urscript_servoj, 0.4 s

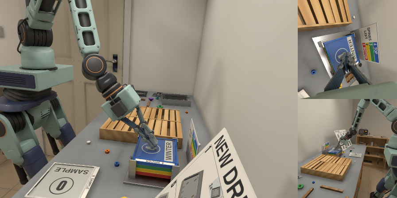R joints 32 46 -2 110 116 26 -55, 589 -250 890, 65 2 -76, 76 2 65, 0. Torso joints 410. Base. Camera 628 -742 1178, -11 95 -29, 99 14 7
servoj([0.5611, 0.8055, -0.0405, 1.9265, 2.0159, 0.4573, -0.9616])
rq_move(255)
set_torso([0.410])
set_base([0.000, 0.000, 0.0000])

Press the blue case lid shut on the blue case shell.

servoj([0.5766, 0.7389, -0.0515, 1.9994, 1.9929, 0.4736, -0.9605])
